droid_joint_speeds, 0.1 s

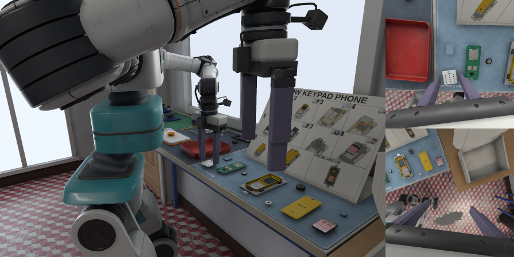R joints 118 89 -95 123 -77 109 -144, 312 -400 1033, 0 0 -100, 0 -100 0, 128. L joints 78 30 -102 127 -109 82 -43, 291 84 812, -1 0 -100, 61 -79 0, 57. Torso joints 355. Base. Camera 171 -805 1187, 7 96 -28, 100 -8 -3

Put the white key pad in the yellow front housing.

[0.00, 0.00, 0.00, 0.00, 0.00, 0.00, 0.00, 0.00, -0.04, 0.00, -0.04, -0.03, -0.06, -0.03, -0.01, 0.55, 0.000, 0.000, 0.000, 0.00]
